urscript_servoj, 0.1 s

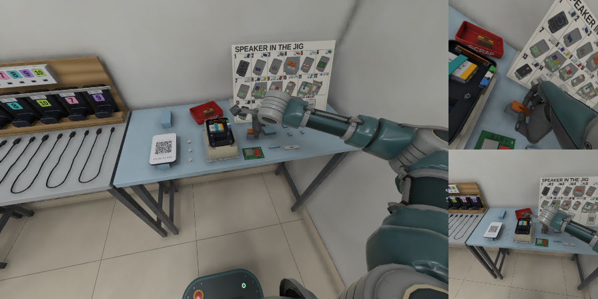R joints 77 59 -83 111 47 -73 69, 575 -219 37, 2 0 -100, 98 -21 2, 5, tips 18 32 106, 19 60 108, 6 45 63, -10 42 56, -22 41 51. Torso joints 580. Base. Camera 128 -17 497, 63 -11 -77, -18 -98 0
servoj([1.3508, 1.0276, -1.4473, 1.9293, 0.8209, -1.2736, 1.2126])
rq_move(242)
set_thumb([0.018, 0.032, 0.106])
set_index([0.019, 0.060, 0.108])
set_middle([0.006, 0.045, 0.063])
set_ring([-0.010, 0.042, 0.056])
set_little([-0.022, 0.041, 0.051])
set_torso([0.580])
set_base([0.000, 0.000, 0.0000])

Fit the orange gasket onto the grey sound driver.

servoj([1.3354, 1.0244, -1.4532, 1.9221, 0.8064, -1.2593, 1.2195])
rq_move(255)
set_thumb([0.018, 0.040, 0.103])
set_index([0.020, 0.051, 0.104])
set_ring([-0.011, 0.042, 0.056])
set_little([-0.021, 0.041, 0.051])
